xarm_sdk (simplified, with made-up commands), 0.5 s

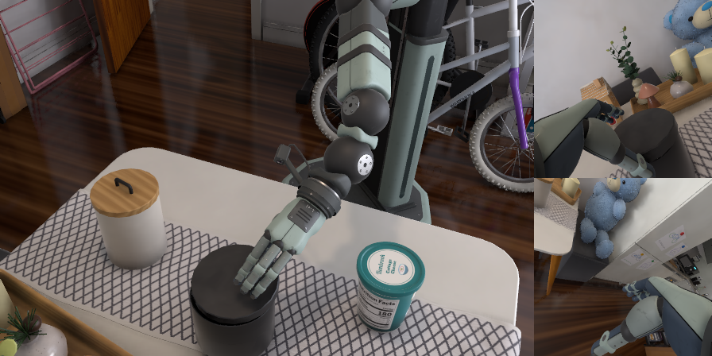R 498 -69 267, 0 0 -100, 100 0 0, 81, tips 13 -10 103, 18 89 104, 3 90 105, -11 90 102. L 597 673 124, 57 -2 -82, -60 -69 -40, 81, tips 13 11 103, 17 -86 105, 3 -90 105, -11 -90 102. Camera 755 1129 683, -28 -72 -64, -93 36 0
right.set_servo_cartesian([497.7, -68.6, 267.3, -179.9, 0.1, 90.0])
right.set_gripper_position(850)
right.move_thumb(12.5, -10.3, 103.3)
right.move_index(17.8, 89.0, 104.3)
right.move_middle(3.3, 89.6, 105.3)
right.move_ring(-10.6, 89.9, 102.2)
left.set_servo_cartesian([596.8, 673.1, 123.7, -154.1, -24.0, -52.1])
left.set_gripper_position(850)
left.move_thumb(12.5, 11.3, 103.0)
left.move_index(17.1, -85.5, 105.4)
left.move_middle(3.4, -90.0, 105.1)
left.move_ring(-10.8, -89.9, 101.6)

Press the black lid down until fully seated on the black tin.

right.set_servo_cartesian([497.8, -68.5, 267.2, -179.8, 0.1, 90.0])
left.set_servo_cartesian([599.7, 675.3, 123.8, -154.1, -24.1, -52.1])
left.move_thumb(12.7, 10.5, 103.1)
left.move_index(17.2, -88.4, 104.3)
left.move_middle(3.3, -89.1, 105.2)
left.move_ring(-10.8, -90.0, 101.6)
